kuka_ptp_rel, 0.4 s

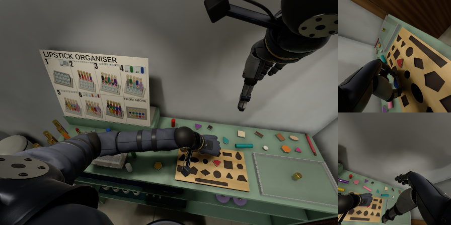R joints 147 19 -114 116 100 -67 91, 441 -13 415, 0 0 -100, 100 0 0, 96, tips 15 -12 123, 21 106 124, 4 106 125, -13 107 122, -28 104 102. L joints 34 30 -64 110 28 -57 -13, 474 16 30, 39 11 -92, -27 96 0, 19, tips 15 -22 124, 15 -69 126, 7 -44 66, -10 -41 59, -21 -41 53. Torso joints 753. Base. Camera 121 32 642, 60 27 -75, 41 -91 0

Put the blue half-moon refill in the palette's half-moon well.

R: PTP_REL {A1 -0.03, A2 -0.01, A3 -0.02, A4 -0.05, A5 -0.01, A6 0.01, A7 -0.04}
L: PTP_REL {A1 -0.03, A2 0.09, A3 0.01, A4 0.07, A5 0.03, A6 0.02, A7 0.00}
L: GRIP(20.7)
L: SET_thumb({thumb_x 0.0, thumb_y 9.1, thumb_z 1.3})
L: SET_index({index_x -1.3, index_y -7.7, index_z 1.9})
